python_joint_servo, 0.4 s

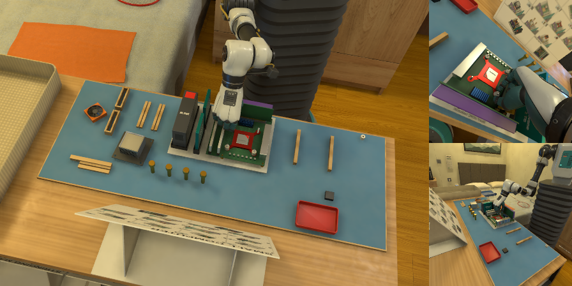R joints 9 6 101 -2 -83 20, 459 -286 51, -15 6 -99, 93 -33 -16, 5, tips 15 32 125, 16 61 125, 7 44 70, -10 41 63, -21 39 56. Torso joints 454. Base. Camera 1215 -494 1113, -54 11 -83, 14 99 5
arm.servo_j([0.160, 0.111, 1.761, -0.043, -1.457, 0.346])
arm.gripper.move(0.005)
arm.move_thumb(0.015, 0.032, 0.125)
arm.move_index(0.016, 0.061, 0.125)
arm.move_middle(0.007, 0.044, 0.070)
arm.move_ring(-0.010, 0.041, 0.063)
arm.move_little(-0.021, 0.039, 0.056)
torso.move(0.454)
base.move(0.000, 0.000, 0.000)

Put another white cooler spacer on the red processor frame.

arm.servo_j([0.173, 0.114, 1.799, -0.038, -1.509, 0.344])
arm.gripper.move(0.006)
arm.move_thumb(0.015, 0.031, 0.125)
arm.move_middle(0.007, 0.044, 0.071)
arm.move_little(-0.021, 0.039, 0.057)
